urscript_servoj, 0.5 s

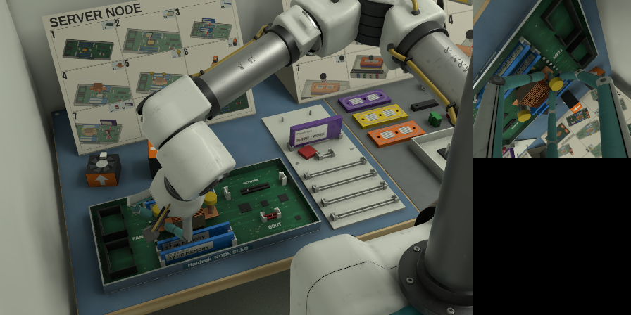R joints 110 1 -98 111 -113 81 -82, 458 181 900, 53 14 -84, 81 23 55, 33, tips 0 -23 200, 20 12 200, -20 12 200. Torso joints 274. Camera -167 242 1575, 71 -23 -66, -33 -94 -2
servoj([1.9206, 0.0147, -1.7185, 1.9288, -1.9731, 1.4182, -1.4251])
rq_move(206)
set_thumb([0.000, -0.023, 0.200])
set_index([0.020, 0.012, 0.200])
set_middle([-0.020, 0.012, 0.200])
set_torso([0.274])

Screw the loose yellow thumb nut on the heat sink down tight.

servoj([1.8461, 0.0421, -1.6449, 1.6119, -1.5955, 1.4456, -1.8420])
rq_move(207)
set_index([0.020, 0.011, 0.200])
set_middle([-0.020, 0.011, 0.200])
